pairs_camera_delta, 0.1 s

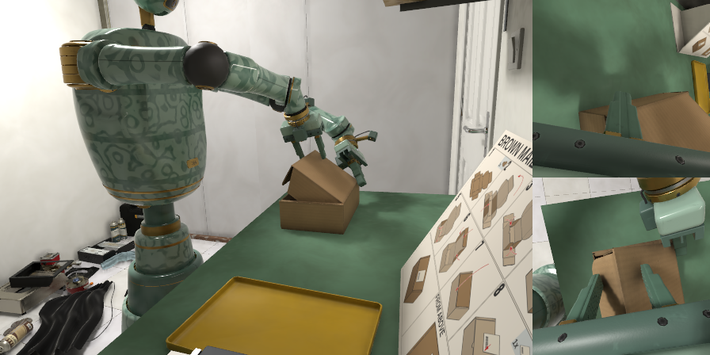R 136 -62 1074, 37 80 48, 90 -17 -41, 52. L 274 11 1063, 18 79 -58, -63 -36 -69, 0. Base. Camera 349, -6 -97 -23

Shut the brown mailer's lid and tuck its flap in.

R: position x=+0 y=+15 z=+4 rotation rx=-2.5 ry=+1.5 rz=-6.0 grip=-3 | L: position x=-1 y=+2 z=+0 rotation rx=+0.1 ry=+0.0 rz=+0.2 | base forward=+0 left=+0 turn_left=+0.0
